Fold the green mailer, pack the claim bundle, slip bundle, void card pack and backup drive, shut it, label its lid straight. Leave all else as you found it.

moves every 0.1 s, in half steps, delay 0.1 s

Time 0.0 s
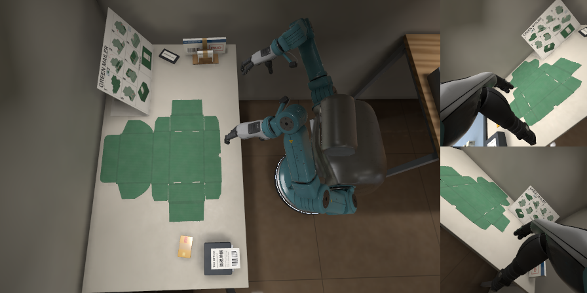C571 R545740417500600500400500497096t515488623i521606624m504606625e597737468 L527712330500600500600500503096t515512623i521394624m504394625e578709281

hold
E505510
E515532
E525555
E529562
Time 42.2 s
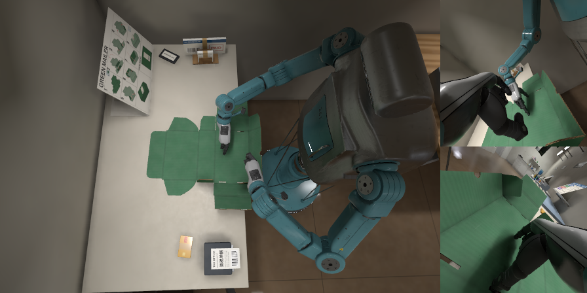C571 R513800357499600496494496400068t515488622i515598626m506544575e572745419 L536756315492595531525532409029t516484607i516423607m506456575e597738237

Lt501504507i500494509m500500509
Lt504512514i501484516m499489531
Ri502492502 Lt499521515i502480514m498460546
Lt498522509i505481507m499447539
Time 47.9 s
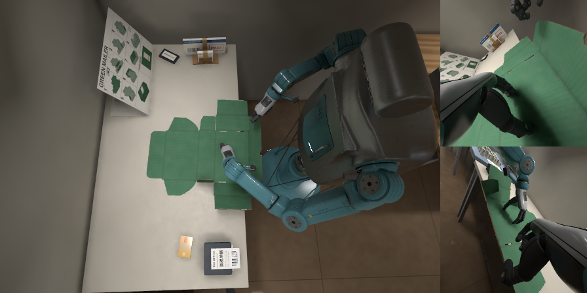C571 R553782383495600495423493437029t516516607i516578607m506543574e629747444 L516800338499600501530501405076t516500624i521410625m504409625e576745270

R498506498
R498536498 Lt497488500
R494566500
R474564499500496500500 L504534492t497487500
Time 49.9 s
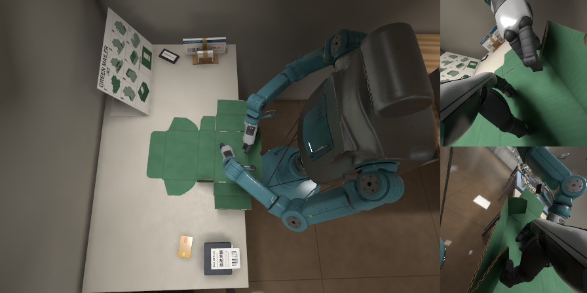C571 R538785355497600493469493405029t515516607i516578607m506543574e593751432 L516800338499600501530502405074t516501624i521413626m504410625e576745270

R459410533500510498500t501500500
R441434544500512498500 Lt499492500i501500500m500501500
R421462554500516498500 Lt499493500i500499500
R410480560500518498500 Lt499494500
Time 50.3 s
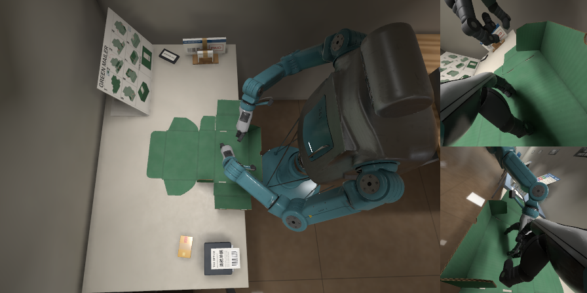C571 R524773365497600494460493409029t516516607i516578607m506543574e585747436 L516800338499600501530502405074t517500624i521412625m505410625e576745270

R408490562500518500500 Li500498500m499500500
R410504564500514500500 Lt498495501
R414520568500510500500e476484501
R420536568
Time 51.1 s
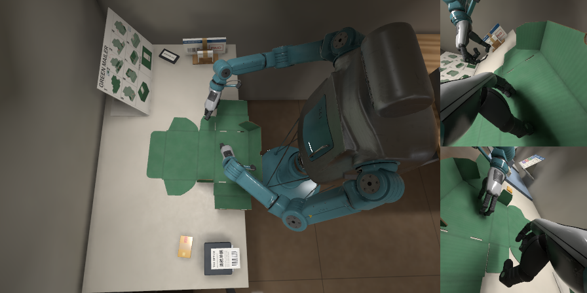C571 R494789391497600493452493413029t516516607i516578607m506543574e573740435 L516800338499600501530501405074t517501624i521412625m504410625e576745270

R482598516
R492566504
R496524500
Lt499495500
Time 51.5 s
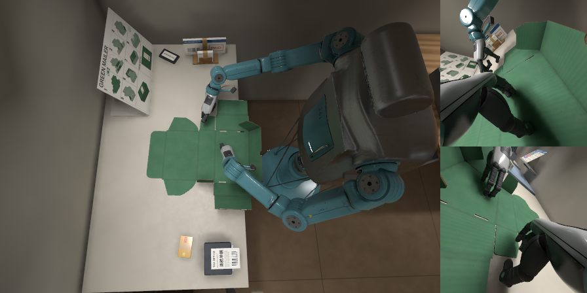C571 R493800392497600493452493413029t516516607i516578607m506543574e571741431 L516800338499600501530501405074t517501624i521412625m504410625e576745270

hold
hold
hold
R498504500
R496504500
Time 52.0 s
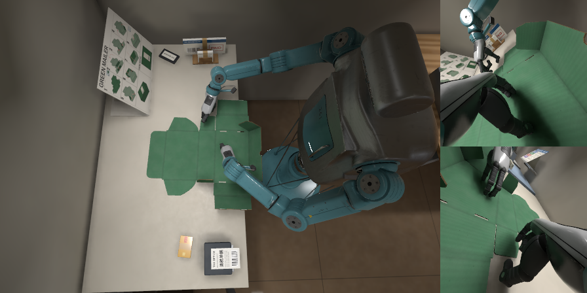C571 R493800393497600494452493413029t516516607i516578607m506543574e571741431 L516800338499600501530501404074t517500624i521412625m504410625e576745270

Lt498496501
hold
hold
R498520496
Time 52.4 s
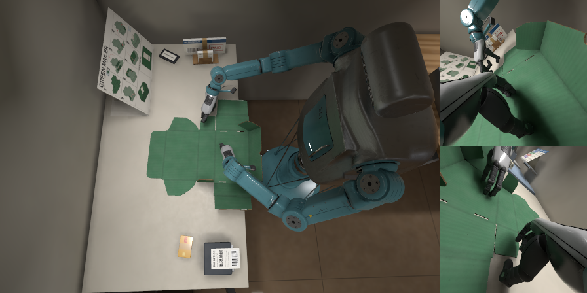C571 R493800393497600494452493413029t516516607i516578607m506543574e571741431 L516800338499600501530501405074t517501624i521412625m504410625e576745270

R498534492
R496526486
R496510482 Li500498500
R499506480
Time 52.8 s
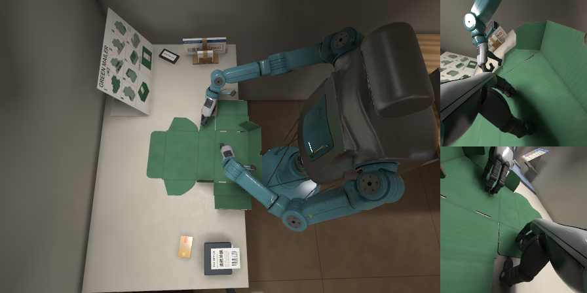C571 R492804390496600494451493413029t516516607i516578607m506543574e570741428 L516800338499600501530501405074t517501624i521412625m504410625e576745270

R499504480
R498498486
R498492488
R498484490
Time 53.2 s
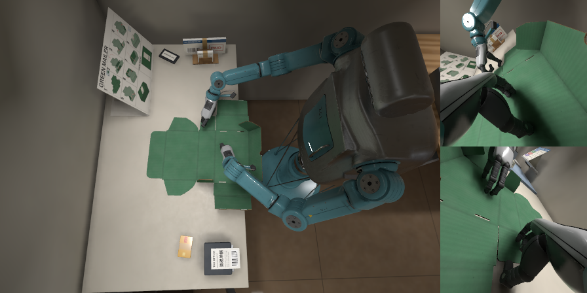C571 R492803388497600494452493413031t515515608i516578607m506543574e570741427 L516800338499600501530501405075t517501624i521412626m504410625e576745270

R498478488
R498468484
R499462478t502502499
R497458468t503503498
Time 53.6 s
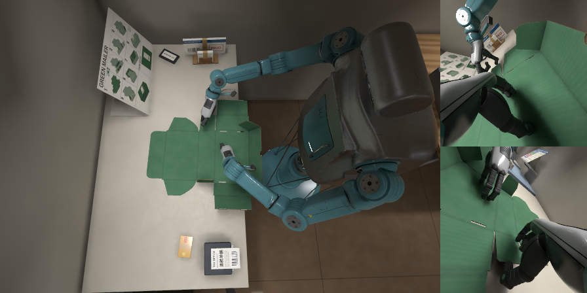C571 R492797387496600494452493413031t514514608i516578607m506543574e571741429 L516800338499600501530501405075t517501624i521412626m504410625e576745270

R497456456
R498458440
R498468426t502503498
R498490418t502502499
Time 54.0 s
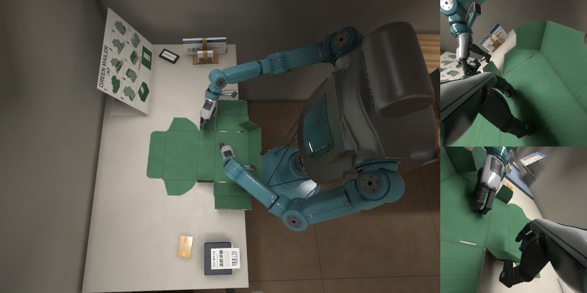C571 R492786374496600494452493413027t517518606i516578607m506543574e569740427 L516800338499600501530501405075t516501624i521412626m504410625e576745270

R498510418
R498534424t500499500
R498550434 Lt499495500i500499500
R498552444t499498500
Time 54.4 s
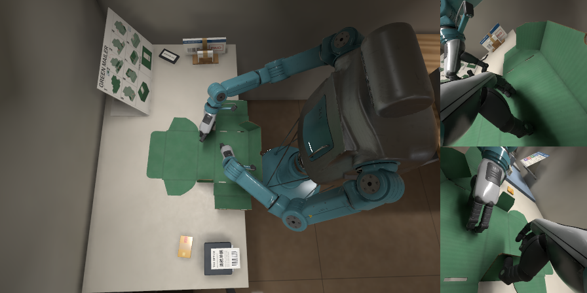C571 R492792359497600494452493413027t518518606i516578607m506543574e566741416 L516800338499600501530502405075t517501624i521412626m504410625e576745270

R497558460
R497558474t499498500
R496542486t499498500
R498502504t499498500 Lt498496501i500499500
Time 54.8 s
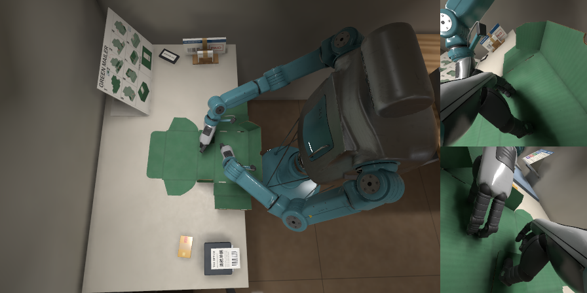C571 R492801354497600494452493413029t516517607i516578607m506543574e565741409 L516800338499600501530501404075t517500624i521411625m504409625e576745270

R497464522t499498500
R497456536500496500500
R495464544502492500500
R493480544504480498500
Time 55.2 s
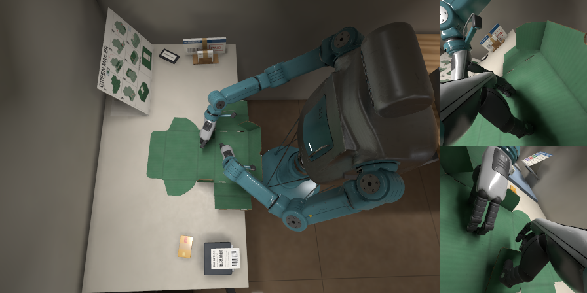C571 R492794361496600494454493411030t516516607i516578607m506543574e566741416 L516800338499600501530501405075t517501624i521412626m504410625e576745270

R489494540504468498500t500501500
R489504540506464496500
R489508542506462496500
R489514544506462496500
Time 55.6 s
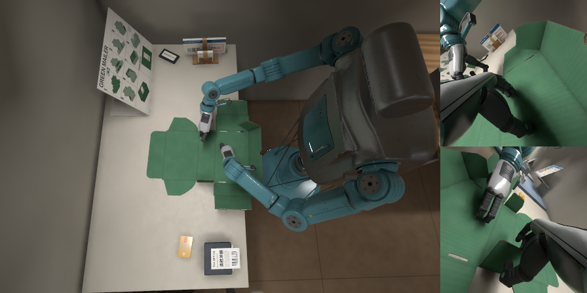C571 R490791370498600497481497402029t516516607i516578607m506544571e559734417 L516800338499600501530501405075t516500624i521411626m504410625e576745270

R489516542506464496500m500500503 Lt499495500i500499500
R493518530506478496500
Rm500500506
hold
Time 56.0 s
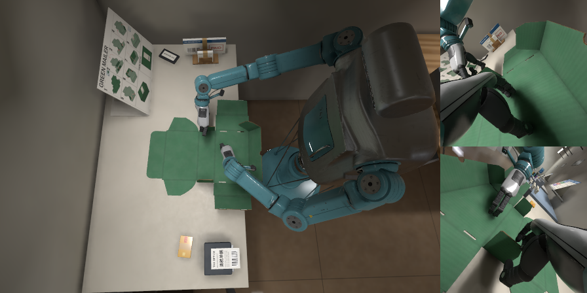C571 R489790374498600499495499400029t516516607i516578607m506543571e554728415 L516800338499600501530501405075t516500624i521411625m504409625e576745270

Rm500500507 Lt499496501
R500520506m500501506
R500508504m500501506
R500494502m500501507
R500480498m500500505
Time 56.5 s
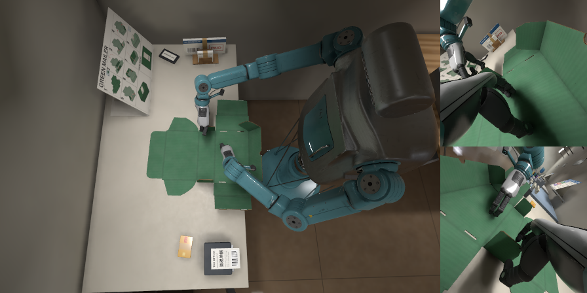C571 R489788374499600500495500400029t516516607i516578607m506544578e554728416 L516800338499600501530501405075t517501624i521412626m504410625e576745270

R498472496m500500501 Li500498500
R498480496m500500497
R498496498m500500496
R498518500
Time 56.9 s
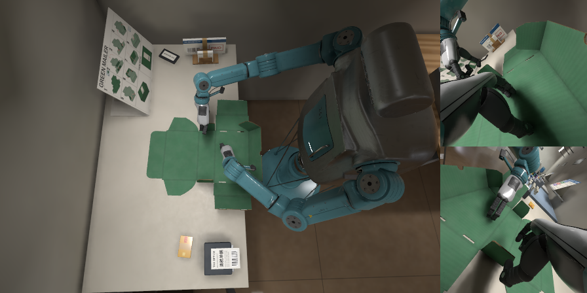C571 R489785374499600500494500400029t516516607i516578607m506544576e554728417 L516800338499600501530501405075t517501624i521412626m504410625e576745270

R498534502
R498540504
R498538504
R498524502
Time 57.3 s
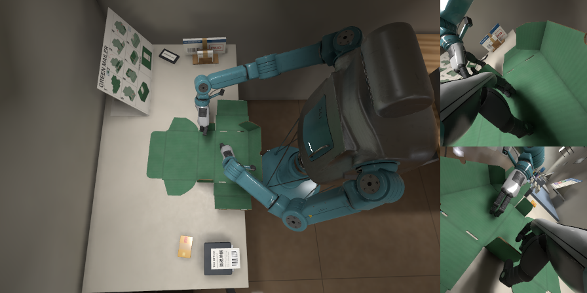C571 R489793375500600500494500400029t516516607i516578607m506544575e554728414 L516800338499600501530501405075t517501624i521412626m504410625e576745270

hold
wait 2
Rt501506499i500495500
hold
R496502500i500495500
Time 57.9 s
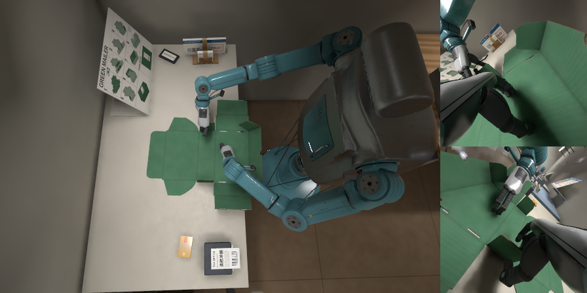C571 R489793375500600500494500400023t516521606i516574607m506544575e554728414 L516800338499600501530501405075t517501624i521412626m504410625e576745270

Ri500495500
Rt500501500i500495500
Rt500501500i500495500
Rt500503500i500495500
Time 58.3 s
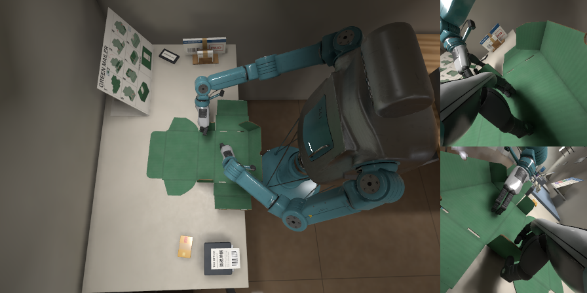C571 R489793375500600500494500400018t517523606i517568607m506544574e554728414 L516800338499600501530501405075t517501624i521412626m504410625e576745270

Rt501503500i501495500
Rt501504500i501495500
Rt501504500i501495500
Ri500495500
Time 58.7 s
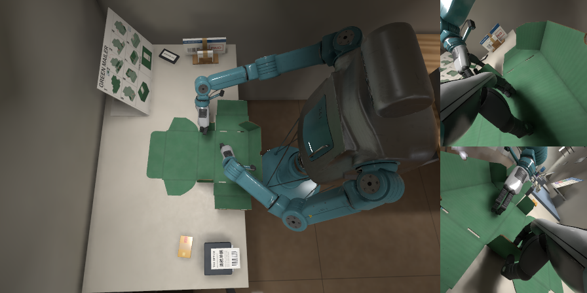C571 R489793375500600500494500400012t517527606i518563607m506544574e554728414 L516800338499600501530501405075t517501624i521412626m504410625e576745270

Rt500503500i500495500
Rt500503500i500495500
Rt500504500i501495500
Rt500504500i500495500
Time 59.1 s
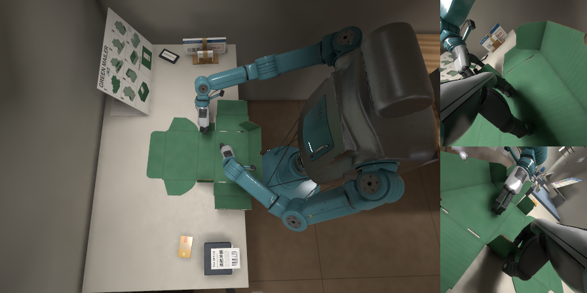C571 R489793375500600500494500400004t517531606i519556608m506544574e554728414 L516800338499600501530501405075t517501624i521412626m504410625e576745270

Rt500504500i500495500
Rt501500500i500499500
Rt500501499i500499499m500500499
Rt501504497i501497497m500500497
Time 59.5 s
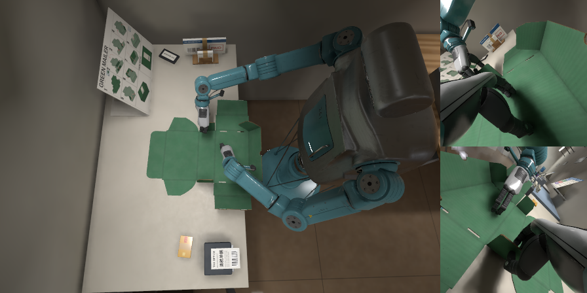C571 R489793375500600500494500400000t518533606i519553607m506544574e554728414 L516800338499600501530501405075t517501624i521412626m504410625e576745270

Rt501508496i502494496
Ri501495497m500500497
Rt501508497i501495498m500500497
Ri500495498m500500497
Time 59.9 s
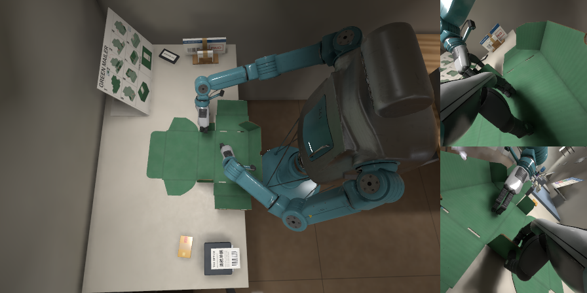C571 R489793375500600500495500400000t518535606i521550605m506545571e554728414 L516800338499600501530501405075t517501624i521412626m504410625e576745270

Rt501509496i500494498m500500497
R498504500m500500497
Ri501494497m500500497
Rm500500497
Rm500500497
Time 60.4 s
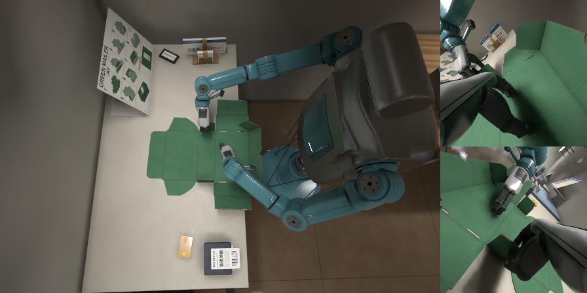C571 R489793375500600500495500400000t518535606i520550606m506546567e554728414 L516800338499600501530501405075t517501624i521412626m504410625e576745270

hold
hold
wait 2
R512494498500500506500
R528482497502500514500
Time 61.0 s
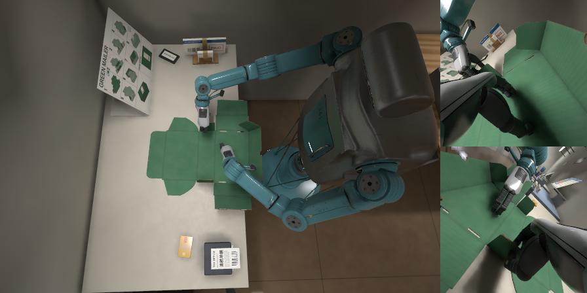C571 R491791375496600500495500400000t517535606i520550607m506546566e556730416 L516800338499600501530501405075t517501624i521412626m504410625e576745270

R544480493502500518500
R552484489499500520500
R556490489499500522500m500499498 Li500499500
R558498488499500522500 Lt498493501
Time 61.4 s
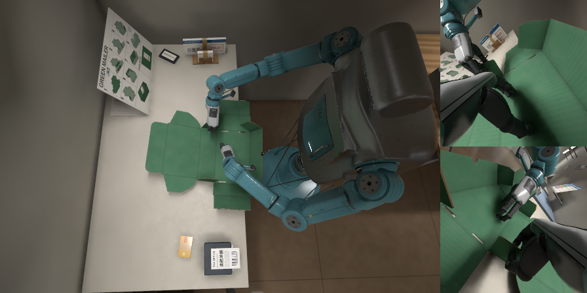C571 R501788374479598502494501400000t515534607i520548606m506547566e569740428 L516800338499600502529502404077t517502624i521411626m504410625e576745270

R556508487499500522500i501496497m500499498 Lt498491501i500501500m500500501
R552518489499500522500t504511494 Lt498490501
R548526491499500526500 Li499502500
R540530493499498528500
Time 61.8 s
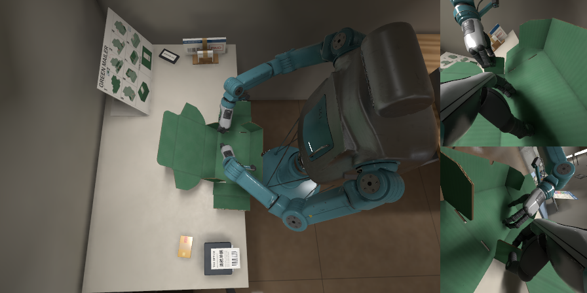C571 R509789373463593503494501400000t514534608i520548606m506548564e583746435 L516800338499600502530502404076t517502624i521411625m504410625e576745270

R528528495497498520500t506511493
Ri501497498 Lt498491501
Li501500500
Lt498492501
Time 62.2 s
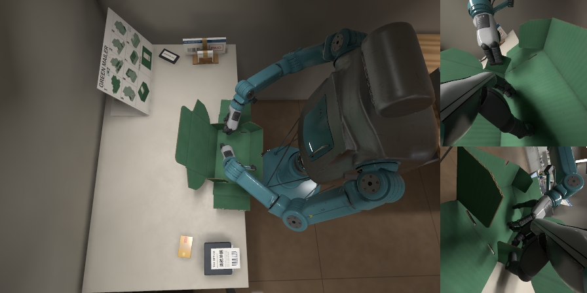C571 R512791373453588503494500400000t515533607i522548606m506548564e590748437 L516800338499600502530502405076t517502624i521412625m504410625e576745270

R502516494t505512493
R508520494498500504500i498496497
R516526494500500514500
R520532495500498518500 Li500499500
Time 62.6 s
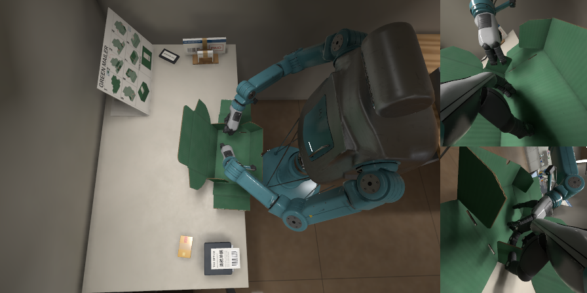C571 R513792373448585503494500400000t515534607i522548606m506548564e593749438 L516800338499600502530502405076t517502624i522412625m504410625e576745270

R518534494499498520500
R512528494500498514500
hold
hold
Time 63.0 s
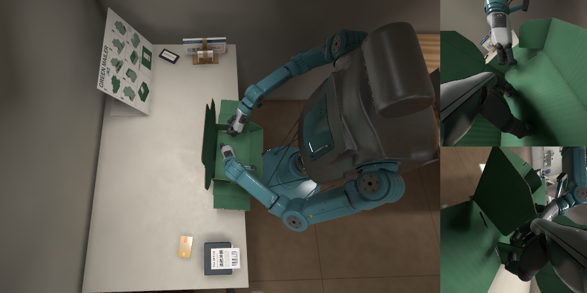C571 R515794373438579504494501400000t516533607i522548606m506548564e599750438 L516800338499600501530502405076t517502624i522411625m504410625e576745270

R496516488498512500500t506512493 L516492488i500503500m500501500
R496518482498528502500 L528450483t498484501i499507500m500504500
R495514478498536502500 L528410483t500478499i499514499m500508499
R494508482498540500500 L529400479t501469496i499520498m500511499
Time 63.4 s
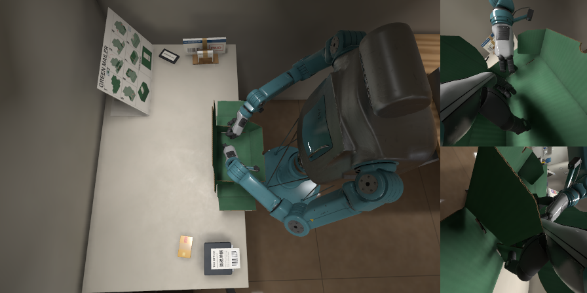C571 R515795370438578514478500402000t517534607i522548606m506548564e605755428 L521790335499600502529503404055t516487625i521419625m504414625e579745263

R492508484498540498500e526520421 L531408481504500500500t500504499i500501500m500501500
R492508490498526498500e511510454 L522444487t499508501i501496501m500504501
Re502502484 L510482494502500500500t499513501i501491501m500500501
hold
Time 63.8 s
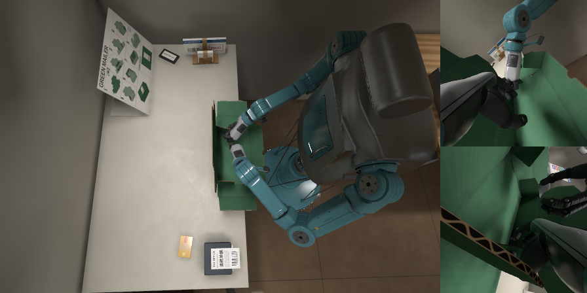C571 R514795368442578525460500408000t517534607i522548606m506548564e609758417 L525777332498600504530505405049t515485625i521421625m504420625e580743257

Lt500502500i500498500
hold
R498500500500500500500
hold
